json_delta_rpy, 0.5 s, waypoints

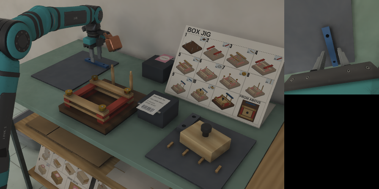R 888 112 42, 0 0 -100, 99 -15 0, 38. Base. Camera -252 -759 730, 74 40 -54, 47 -88 -1

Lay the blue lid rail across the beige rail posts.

{"arm": {"position": {"x": -0.4, "y": 0.8, "z": -20.9}, "rotation": {"roll": 0.0, "pitch": 0.0, "yaw": -0.1}}, "base": {"forward": 0.1, "left": 0.0, "turn_left": 0.0}}
